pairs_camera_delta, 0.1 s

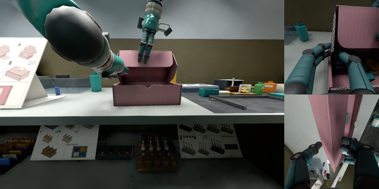R 2 -147 388, -24 92 30, 5 32 -95, 50, tips 0 -34 146, 12 33 147, -12 32 147. L -97 -86 378, 0 0 100, 100 1 0, 0, tips 0 7 145, 12 -7 146, -12 -7 146. Base. Head 0 12. Camera 111, 0 -98 -20

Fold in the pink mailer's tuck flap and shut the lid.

R: position x=-1 y=+2 z=-3 rotation rx=-9.9 ry=-0.8 rz=+1.5 grip=-3 thumb thumb_x=+0 thumb_y=+0 thumb_z=+0 index index_x=+0 index_y=-4 index_z=+0 middle middle_x=+0 middle_y=-1 middle_z=-1 | L: position x=+0 y=+2 z=-1 rotation rx=+0.0 ry=+0.1 rz=+0.0 thumb thumb_x=+0 thumb_y=-3 thumb_z=-1 index index_x=+0 index_y=+2 index_z=-1 middle middle_x=+0 middle_y=+2 middle_z=-1 | base forward=+0 left=+0 turn_left=+0.0 | head pan=+0.2 tilt=+0.0
